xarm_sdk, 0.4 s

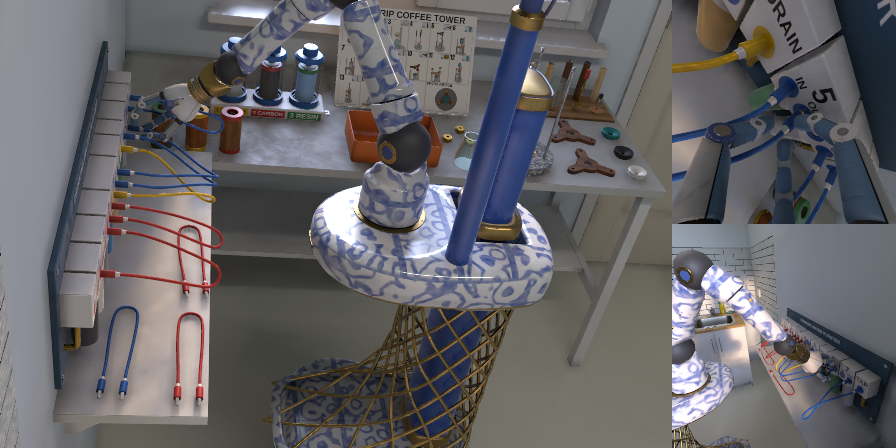R 599 -218 188, 74 -1 -67, 33 -87 38, 27, tips 0 -21 146, 19 11 147, -19 11 147. Base. Camera 508 1518 1253, -17 -79 -59, -98 11 14
arm.set_servo_cartesian([599.0, -218.0, 187.6, 150.7, -39.8, 40.5])
arm.set_gripper_position(162)
arm.move_thumb(0.0, -21.1, 146.3)
arm.move_index(19.0, 10.8, 146.8)
arm.move_middle(-18.7, 10.8, 146.5)
base.move(0.0, 0.0, 0.0)

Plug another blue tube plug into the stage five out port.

arm.set_servo_cartesian([598.8, -218.2, 187.1, 150.7, -39.7, 40.4])
arm.set_gripper_position(115)
arm.move_thumb(0.0, -14.6, 146.3)
arm.move_index(20.0, 10.8, 146.8)
arm.move_middle(-13.3, 8.0, 146.5)
base.move(0.0, -0.1, 0.0)
